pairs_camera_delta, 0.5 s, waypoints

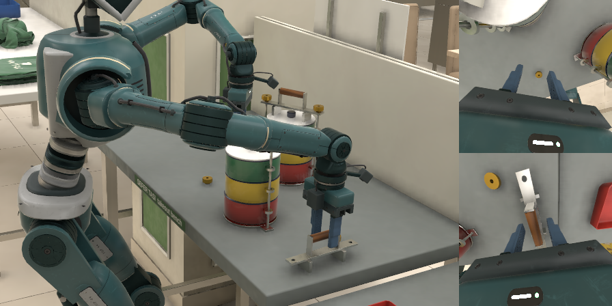R 204 179 1520, -3 93 35, 54 32 -78, 45. L 26 -62 1904, -3 94 35, -19 34 -92, 50. Base. Camera 1584, 3 -94 -35

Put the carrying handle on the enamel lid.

R: position x=+0 y=-1 z=+0 grip=-45 | base forward=+0 left=+0 turn_left=+0.0
